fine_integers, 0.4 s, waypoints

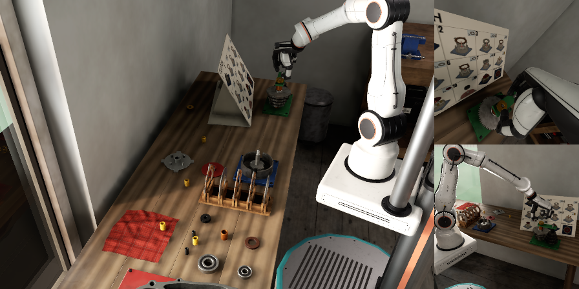R 556 -351 176, 2 -1 -100, 72 -69 2, 26, tips 22 34 154, 23 100 156, 9 62 96, -14 57 84, -31 58 77. Base. Camera -31 1226 1008, 40 -70 -59, -86 -51 1
55643,-35112,17615,28704,12308,255,2612,2241,3391,15424,2334,10037,15636,913,6227,9643,-1408,5729,8420,-3132,5808,7693,0,0,0

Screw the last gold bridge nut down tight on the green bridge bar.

62362,-32007,24309,29189,11052,255,2613,2272,3295,15428,2369,10014,15654,914,6216,10566,-1412,5727,9161,-2964,5536,8450,20,1,6
